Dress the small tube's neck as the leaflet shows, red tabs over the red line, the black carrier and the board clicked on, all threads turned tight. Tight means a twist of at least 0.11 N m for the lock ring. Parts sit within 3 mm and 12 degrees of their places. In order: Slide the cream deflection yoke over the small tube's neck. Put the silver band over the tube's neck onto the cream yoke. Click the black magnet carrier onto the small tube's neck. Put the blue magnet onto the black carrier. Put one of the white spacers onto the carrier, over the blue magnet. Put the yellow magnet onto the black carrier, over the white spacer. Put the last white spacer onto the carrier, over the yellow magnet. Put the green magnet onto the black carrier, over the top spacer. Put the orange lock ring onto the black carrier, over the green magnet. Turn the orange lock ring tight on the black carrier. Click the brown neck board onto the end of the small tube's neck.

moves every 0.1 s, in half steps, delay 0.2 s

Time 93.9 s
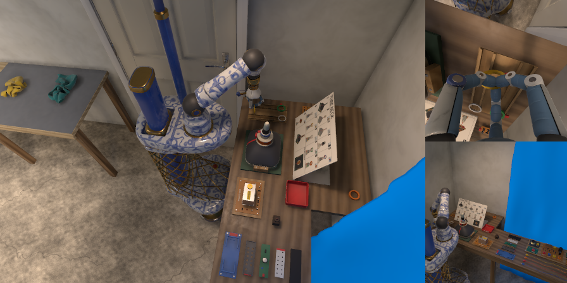C557 R538828517503599483544514589002t500493632i505503633m488507631e527702480

R503506477500514500500
R501512484498510501500
R501514493
R502510499500500500500
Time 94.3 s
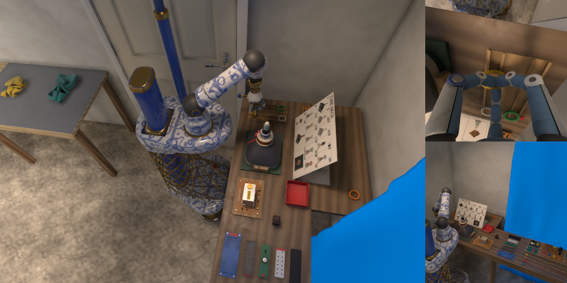C557 R539829512501599483555514583002t500493632i505503633m488507631e528701477

R500504500
hold
hold
hold
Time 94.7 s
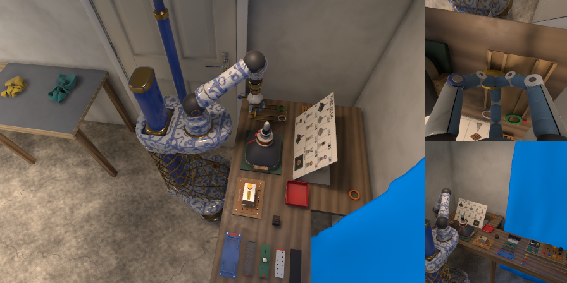C557 R539831511501598482555514582002t500493632i505503633m488507631e528702478

R503500501501500506500
R506500499502500514500
R510500498505500520500
R512500497506500523500
R512500497505500526500
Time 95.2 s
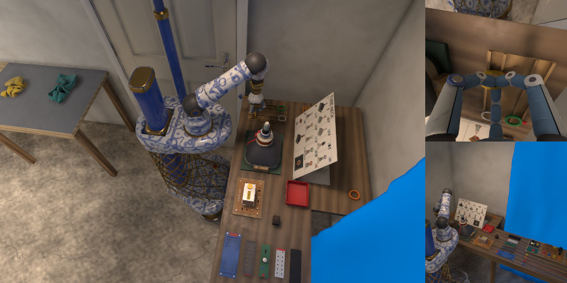C557 R539831511496598483554516582002t500493632i505503633m488507631e530704475

R514500498506500528500
R513500499506500528500
R510500498506500523500i492495494
R508502498505502511500t500503497i495497495m505498498
